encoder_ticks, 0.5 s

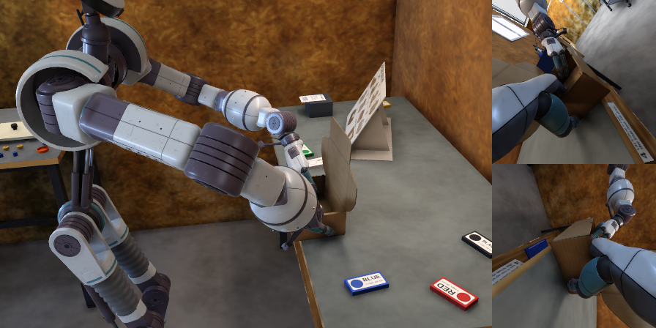R joints 104 40 -135 100 62 12 -38, 669 -72 31, 63 26 -73, -31 95 7, 3, tips 22 48 152, 30 72 153, 7 70 155. L joints 46 52 -53 106 75 -41 -55, 635 162 32, 39 -6 -92, -11 99 -11, 4, tips 22 -49 149, 29 -73 151, 6 -73 153. Torso joints 539. Base. Camera 487 -1345 946, -4 88 -47, 100 0 -7
3232,2506,512,3187,2755,2182,1620,3,22,48,152,30,72,153,7,70,155,2574,2642,1442,3251,2897,1580,1417,4,22,-49,149,29,-73,151,6,-73,153,539,0,0,2048

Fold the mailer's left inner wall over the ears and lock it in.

3216,2507,519,3177,2745,2195,1602,0,25,77,140,30,57,147,7,57,149,2548,2653,1464,3236,3009,1627,1297,0,25,-71,142,30,-62,148,7,-58,148,538,0,0,2048
